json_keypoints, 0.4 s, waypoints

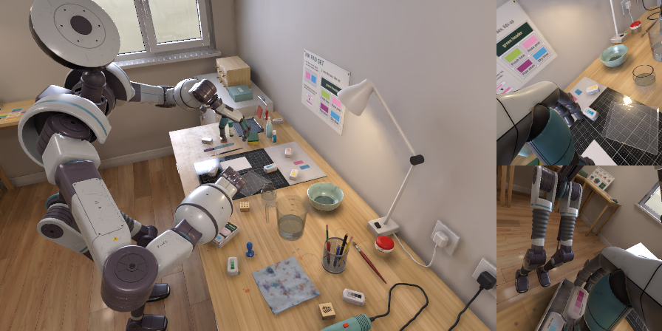R 446 -180 72, 0 -1 -100, -68 73 -1, 58, tips 22 18 153, 34 96 155, 9 96 155. L 590 212 203, 0 0 -100, -99 14 0, 73, tips 22 -11 153, 34 -104 155, 9 -104 154. Base. Camera 527 -1075 935, 8 82 -57, 99 -13 -5
{"right": {"points": [446.1, -179.2, 192.1, 473.0, -209.0, 72.4, 419.5, -151.8, 71.8], "thumb": [21.6, 17.6, 153.2], "index": [34.2, 96.1, 154.5], "middle": [9.3, 96.5, 154.5]}, "left": {"points": [589.8, 212.3, 322.8, 543.9, 218.3, 202.8, 635.6, 205.7, 202.8], "thumb": [21.7, -11.3, 153.1], "index": [34.1, -104.4, 154.7], "middle": [9.1, -104.1, 154.5]}, "base": [0.0, 0.0, 0.000]}

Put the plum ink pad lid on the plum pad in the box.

{"right": {"points": [419.0, -172.1, 173.5, 441.1, -196.2, 53.8, 397.5, -150.9, 53.2], "thumb": [22.0, 28.3, 152.3], "index": [33.6, 91.2, 153.9], "middle": [9.2, 91.6, 153.5]}, "left": {"points": [589.4, 212.3, 322.8, 543.5, 218.4, 202.8, 635.2, 205.8, 202.8], "index": [34.0, -104.8, 154.7], "middle": [9.1, -104.9, 154.5]}}
